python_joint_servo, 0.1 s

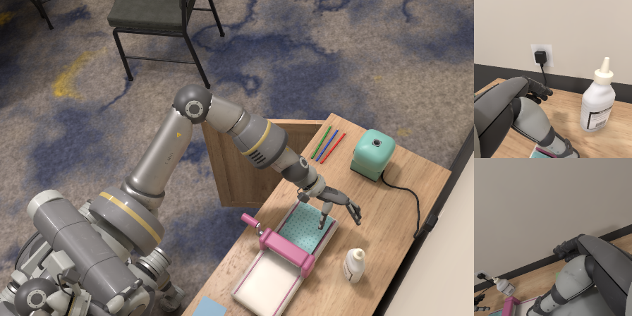R joints 163 23 -47 132 -98 106 -21, 511 42 1194, 30 82 -48, 90 -41 -15, 81, tips 13 -10 103, 18 89 104, 3 90 105, -11 90 102, -24 88 86. L joints 43 132 -34 106 59 5 115, 692 510 915, 42 -40 -81, -75 -66 -7, 81, tips 13 10 103, 18 -89 104, 3 -90 105, -10 -90 102, -23 -88 86. Torso joints 53. Camera 831 8 2086, -36 38 -85, 81 58 -8
right.servo_j([2.839, 0.406, -0.816, 2.311, -1.706, 1.850, -0.362])
right.gripper.move(0.081)
right.move_thumb(0.013, -0.010, 0.103)
right.move_index(0.018, 0.089, 0.104)
right.move_middle(0.003, 0.090, 0.105)
right.move_ring(-0.011, 0.090, 0.102)
right.move_little(-0.024, 0.088, 0.086)
left.servo_j([0.743, 2.297, -0.592, 1.851, 1.031, 0.084, 2.012])
left.gripper.move(0.081)
left.move_thumb(0.013, 0.010, 0.103)
left.move_index(0.018, -0.089, 0.104)
left.move_middle(0.003, -0.090, 0.105)
left.move_ring(-0.010, -0.090, 0.102)
left.move_little(-0.023, -0.088, 0.086)
torso.move(0.053)

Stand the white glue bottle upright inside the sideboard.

right.servo_j([2.839, 0.407, -0.815, 2.312, -1.705, 1.850, -0.362])
left.servo_j([0.665, 2.288, -0.509, 1.804, 1.040, 0.082, 2.023])
left.move_ring(-0.011, -0.090, 0.102)
left.move_little(-0.024, -0.088, 0.086)
